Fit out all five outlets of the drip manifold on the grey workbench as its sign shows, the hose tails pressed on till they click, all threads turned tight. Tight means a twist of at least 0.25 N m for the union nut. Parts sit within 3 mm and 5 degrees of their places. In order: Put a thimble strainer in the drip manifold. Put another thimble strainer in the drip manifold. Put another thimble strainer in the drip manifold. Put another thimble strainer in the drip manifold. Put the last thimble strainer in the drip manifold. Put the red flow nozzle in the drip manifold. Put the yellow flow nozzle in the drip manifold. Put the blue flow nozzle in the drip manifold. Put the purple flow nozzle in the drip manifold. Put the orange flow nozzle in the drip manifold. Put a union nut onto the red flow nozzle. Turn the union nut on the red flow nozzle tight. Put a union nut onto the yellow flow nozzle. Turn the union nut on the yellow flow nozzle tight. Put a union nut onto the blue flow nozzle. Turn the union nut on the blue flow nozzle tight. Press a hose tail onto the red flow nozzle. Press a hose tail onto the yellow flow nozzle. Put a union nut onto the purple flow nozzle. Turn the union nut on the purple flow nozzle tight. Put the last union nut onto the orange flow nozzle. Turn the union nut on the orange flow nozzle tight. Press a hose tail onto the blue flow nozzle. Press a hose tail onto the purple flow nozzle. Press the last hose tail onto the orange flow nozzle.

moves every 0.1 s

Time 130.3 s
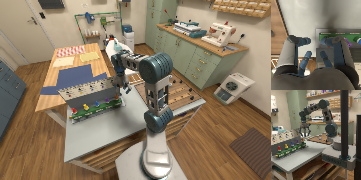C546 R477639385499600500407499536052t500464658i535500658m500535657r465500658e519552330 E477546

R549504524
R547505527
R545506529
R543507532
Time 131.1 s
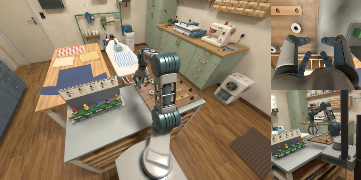C546 R514645411499600499407500536054t500463658i536500658m500536657r464500658e530558344 E477546

R537509537
R538509538
R538509538
R538509538
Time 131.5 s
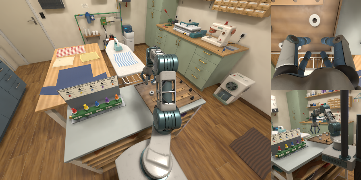C546 R530649426499600499407500536054t500463658i536500658m500536657r464500658e535566357 E477546

R536509537
R531508532
R525507526
R517504517
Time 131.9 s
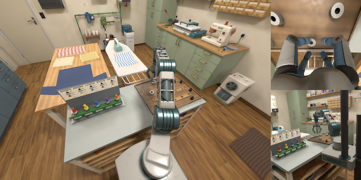C546 R543652438499600499407500536054t500463658i536500658m500536657r464500658e540578368 E477546

R510502511
R504501505
R501500503
hold
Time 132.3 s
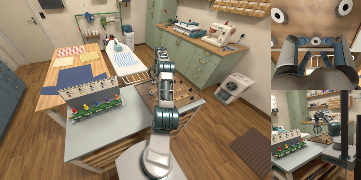C546 R547653443500600500407500536054t500463658i536500658m500536657r464500658e541582371 E477546

hold
hold
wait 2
R500511500
R500523499
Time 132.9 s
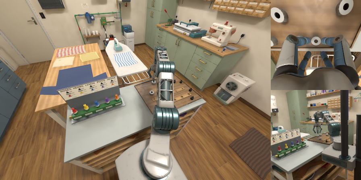C546 R547654443500600500407500536054t500463658i536500658m500536657r464500658e541582371 E477546

R499531500
R499529500t500501500i498500500r501500500
R499522500t500505498i492500498m500493498r507500498
R500513500t500501500i499500500m500499500r501500500
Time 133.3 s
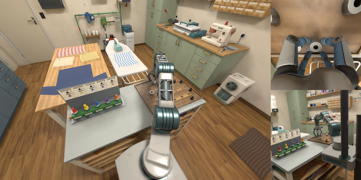C546 R547666443500600500407500536052t500465657i534500657m500535657r465500657e542585372 E477546

R500506500t500506498i491500497m500491498r509500497
Rt500499501i503500501m500502501r498500501
Rm500502501r498500501
Rt500502501i498500501m500498501r501500501
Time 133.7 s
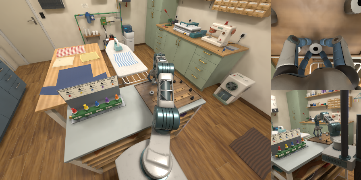C546 R546667443500600500407500536047t500467657i532500657m500533657r467500657e542585373 E477546

Rm500497501
Rt500505500i495500500m500496500r504500500
Rt500505500i495500500m500495500r504500500
Rt500505500i495500500m500495500r504500500
Rt500501500i499500500m500499500r501500500
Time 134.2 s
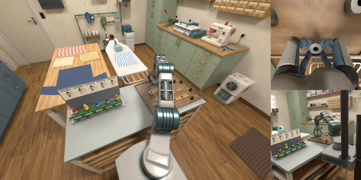C546 R547667443500600500407500536038t500472658i528500658m500529658r471500658e542585373 E477546

Rt500505497i491500496m500491496r508500496
Rt500511495i483500492m500483492r517500493
Rt500515493i477500488m500477489r523500489
Ri478500489
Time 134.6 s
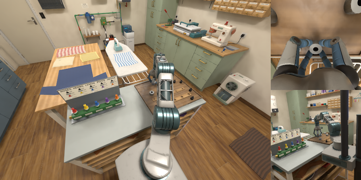C546 R546667443500600500407500536035t500473657i526500657m500527657r472500657e542585373 E477546

Rm500479490r521500490
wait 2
R500489500
R499477499e502494496
R495465495
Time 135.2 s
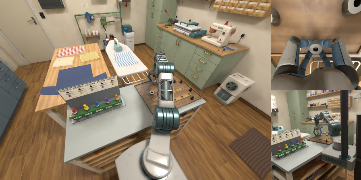C546 R546663442500600500407500536035t500473657i526500657m500527657r472500657e542584372 E477546

R491460490
R480464479
R469472470
R463480464500499500500
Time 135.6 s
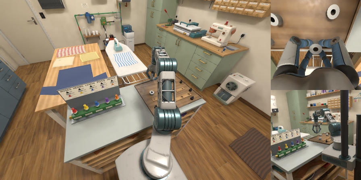C546 R538649435500600501407500536035t500473657i526500657m500527657r472500657e539572363 E477546

R462484462499497500500
R462487461499494500500
R462487461499492500500
R461487461499491500500
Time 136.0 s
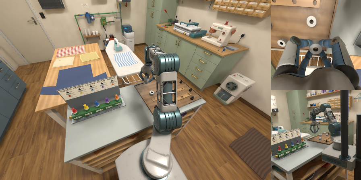C546 R525643421500600501405500531035t500473657i526500657m500527657r472500657e533560349 E477546

R461487462499491500500
R460487462499491501500
R460487462499491501500
R459489464499490500500e494493478
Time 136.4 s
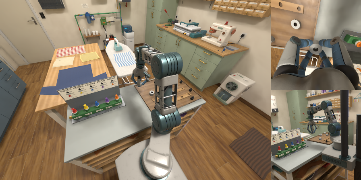C546 R508638405500600501402499518035t500473657i526500657m500527657r472500657e529554336 E477546

R457491466499490500500
R456493468499491500500
R453494471499491500500
R450496474500491500500
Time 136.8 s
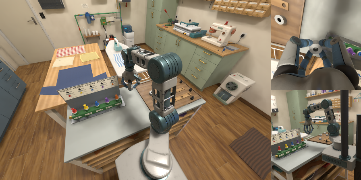C546 R488634390500600501400500503035t500473657i526500657m500527657r472500657e525552330 E477546

R450498475500491500500
R449499476499491501500
R449499478499491501500
R449500479500491500500
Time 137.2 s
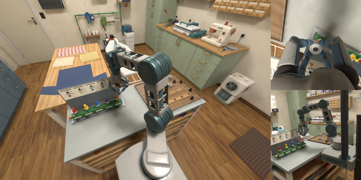C546 R466633380500600500400500490035t500473657i526500657m500527657r472500657e515553329 E477546

R449500478500490500500
R448500478500490500500
R449500478500491501500
R449500478500491501500
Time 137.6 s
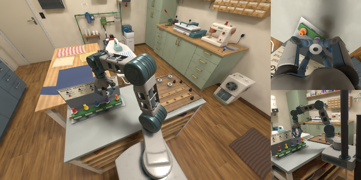C546 R445633371500600500403500477035t500473657i526500657m500527657r472500657e502554329 E477546

R449499478500491501500
R449500478500491500500
R449500478500491500500
R449500478500491500500
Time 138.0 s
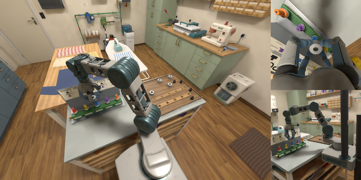C546 R423633361500600500407500464035t500473657i526500657m500527657r472500657e487558329 E477546

R449500479500491501500
R452500480500491501500
R457500482500491501500
R463500484500491501500
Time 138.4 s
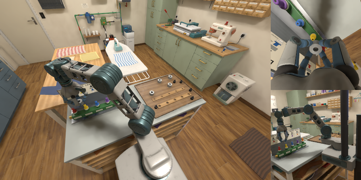C546 R403633353500600500412500452035t500473657i526500657m500527657r472500657e470563327 E477546

R468501486501491500500
R474505489501494500500
R481511492
R491515496500500501500
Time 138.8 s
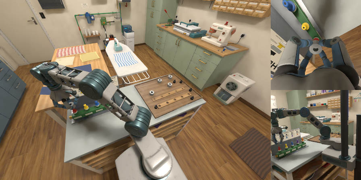C546 R392635348500600500417501444035t500473657i526500657m500527657r472500657e460568324 E477546

R498517499
R501515500
R500512500
hold
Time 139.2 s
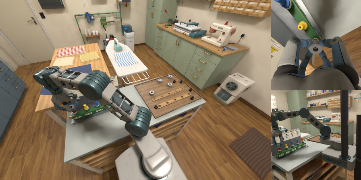C546 R391642348500600500417500445035t500473657i526500657m500527657r472500657e459569325 E477546

R500502500
hold
hold
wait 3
R501505501
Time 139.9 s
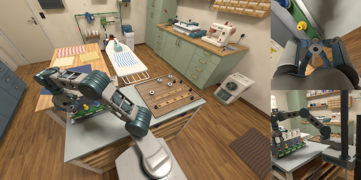C546 R391642348500600500417500445035t500473657i526500657m500527657r472500657e459569325 E477546

R501511501
R501517501
R501518501e500507504
R501514500
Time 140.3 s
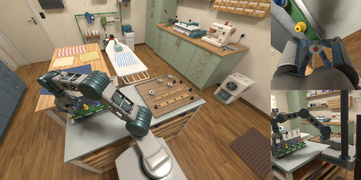C546 R391648348500600500417500445035t500473657i526500657m500527657r472500657e459571326 E477546

R500509500t500513495m499478489
R499505500
R500504500
hold
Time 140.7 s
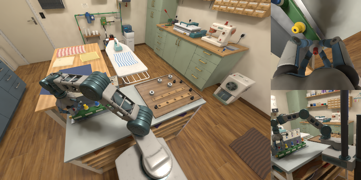C546 R391651348500600500417500445035t500473657i526500657m500527657r472500657e459572326 E477546

hold
R501500500500523500500
R501500500500545500500
R501501500500556500500
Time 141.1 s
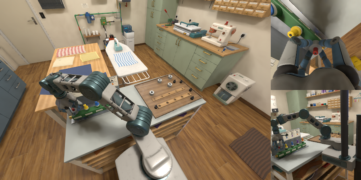C546 R391651348500600501407500463035t500473657i526500657m500527657r472500657e458571326 E477546

R501501500499557501500
R501500500499557501500
R501500500500557500500
R501500500500557500500
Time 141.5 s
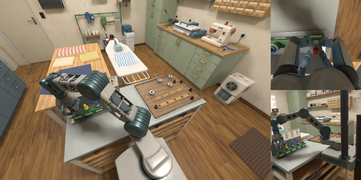C546 R391651348499600500409499541035t500473657i526500657m500527657r472500657e458570325 E477546

R501500500500557500500
R502500500500557500500
R502500500500557500500
R502500500500557501500
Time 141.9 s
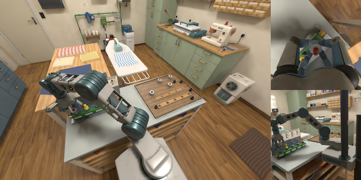C546 R391651348500600500468500595035t500473657i526500657m500527657r472500656e457568323 E477546

R502500500500557501500e501498500
R502500500500557500500
R502500500499557500500t500509496i483500492m500483492r516500493
R502500500500557500500t500503499i494500498m500494498r505500498
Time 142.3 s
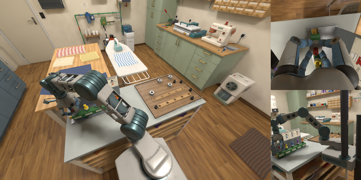C546 R391652348499600500555500583035t500473657i526500657m500527657r473500656e457568323 E477546

R502500499500554500500t500499500i501500500m500501500r499500500
R501501499500534500500t500497500i503500500m500503500r497500500
R501501499500509499500t500496500i504500500m500504500r496500500
R501500500500479499500
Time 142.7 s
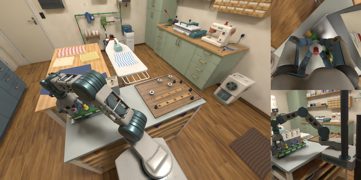C546 R391652348500600500588500548041t500470657i530500657m500530657r470500657e456567322 E477546

R500499500500457500500r499500500
R500499501500446501500i501500500
R500500500500443500500t500499500i502500500m500502500r499500500
R500500500500442500500
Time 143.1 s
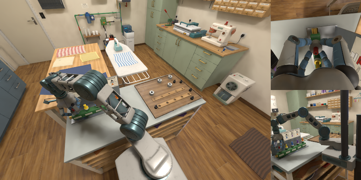C546 R391652348500600500536500593045t500468657i532500657m500532657r468500657e456568323 E477546

R500500500500442500500r498500501
R501500500500442500500t500499500
R500500500500442500500
R500500500500442500500
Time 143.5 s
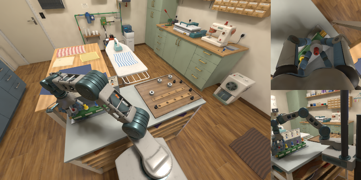C546 R391652348500600500464500593047t500467657i533500657m500533657r467500657e457569324 E477546

R500500500500442500500
R500500500501442500500
R500500500501443500500
R500500500500443500500
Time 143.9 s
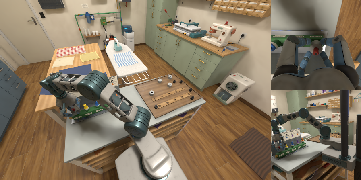C546 R391652348499600500404499526048t500466657i533500657m500533657r466500658e458570325 E477546

R500500500500442500500e502505504
R500500500500442500500
R500500500500442500500
R500499500501442500500
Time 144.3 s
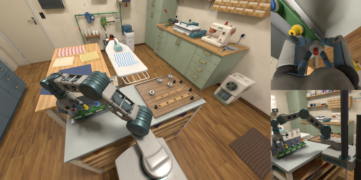C546 R391652348499600500416499446048t500466657i533500657m500533657r466500658e459572326 E477546

R500500500501442500500
R501500500500443500500
R500500500500443500500t500504500i495500500m500496500r505500500
R500500500501442500500
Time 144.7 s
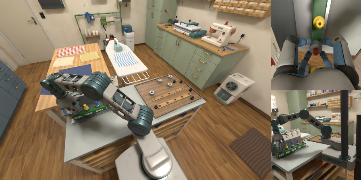C546 R391652348499600500483500401047t500467657i533500657m500533657r467500658e459573327 E477546

R500500499501446500500r505500500
R500500500500466500500t500504500i495500500m500496500r505500500
Rt500499500i495500500m500496500r501500500
Ri501500500m500496500
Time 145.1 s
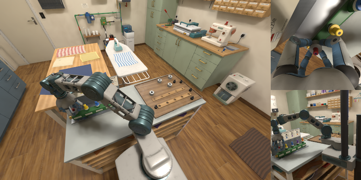C546 R391652348499600500534500406040t500470657i528500658m500529657r470500658e459573327 E477546

Rt500505498i492500497m500493497r510500496
R500500500t500511496i484500492m500485493r518500492
Rt500515494i477500489m500479490r524500489
Rt500514494i477500489m500479490r524500489
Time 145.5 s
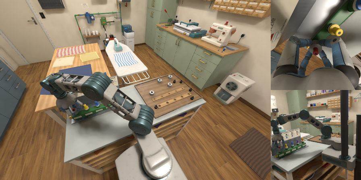C546 R391652348499600500533500406036t500472656i527500657m500527657r472500657e459573327 E477546

hold
hold
R501498500
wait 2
R501498500500523500500e501502501
R501498500500546500500
R501498500500556500500
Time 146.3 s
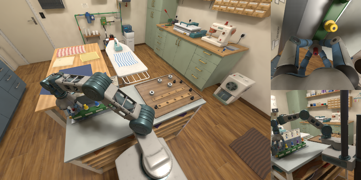C546 R391652348499600500512500401036t500472656i527500657m500527657r472500657e460574327 E477546

R501498500500558500500
R501498500500558500500
R501498501500558500500
R501498501500558500500
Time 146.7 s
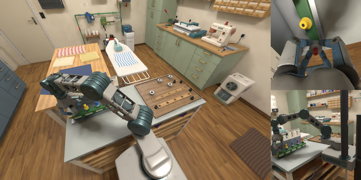C546 R391652348499600500428500431036t500472656i527500657m500527657r472500657e459572326 E477546

R501498500499558500500
R502498500499558500500
R502498500500558500500
R502498500500558500500
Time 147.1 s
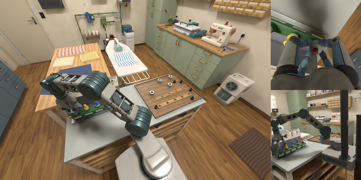C546 R391652348499600500400499496036t500472656i527500657m500527657r472500657e459570325 E477546

R502498500500558500500
R502498500499558500500i478501490m500479490r524501489e499499500
R502498500499558500500i478501490r523501489
R502498500499558500500i478501489r523501489
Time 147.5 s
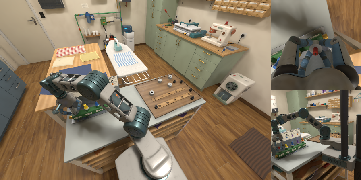C546 R391652348499600500438500578036t500472656i527500657m500527657r473500657e458569325 E477546

R502498500500558500500i477501489r523501489
R502499500500558500500i477502489r523502489
R502499500500558500500i477502489r523502489
R502498500500558500500i477502489r523502489
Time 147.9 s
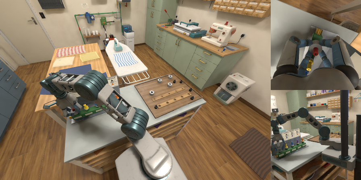C546 R391652349500600500516500599036t500472656i527500657m500527657r473500657e457568323 E477546

R502498499500558500500t500510496i483501492m500484493r518501492
R502498499500557500500t500503499i494500498m500495498r506500498
R501498499500553500500t500499500i501500500m500501500r499500500
R501499500500534500500t500497500i503500500m500503500r497500500
